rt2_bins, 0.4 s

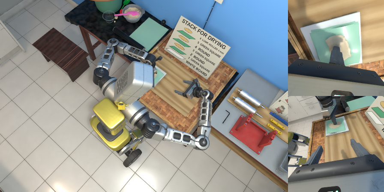R 429 -135 172, -9 82 -56, 99 11 0, 90. L 404 116 57, 11 -3 -99, -34 -94 -1, 0. Base. Camera -215 -386 1471, 29 26 -92, 73 -68 4

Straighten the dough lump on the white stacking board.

0 128 128 128 128 128 128 47 128 128 155 128 128 128 255 128 128 128
